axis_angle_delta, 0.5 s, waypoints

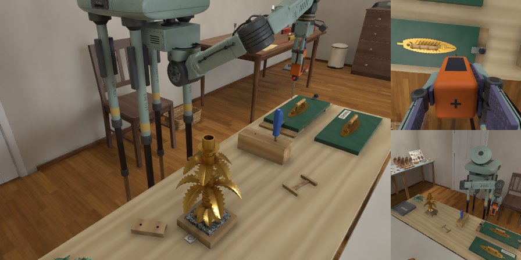R 558 346 1065, -1 -1 -100, 8 -100 1, 41. Base. Camera 1016 -814 1367, -59 65 -48, 75 67 -1

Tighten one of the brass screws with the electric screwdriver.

position: 0.1 15.5 -1.0; rotation: 0.22 -0.34 0.91 1.1; gripper: 3.2
